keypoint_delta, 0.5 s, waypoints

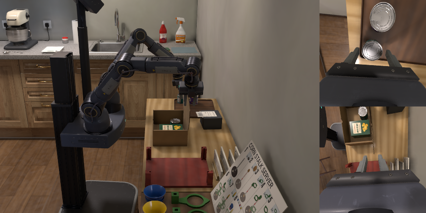R 148 650 1603, -1 93 37, 100 0 1, 32. L 150 875 2305, 17 98 0, 1 0 -100, 80. Base. Camera 938, 0 39 92, 100 0 0

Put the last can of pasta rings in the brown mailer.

R500500500 L503517500499501527500501475 B500500500
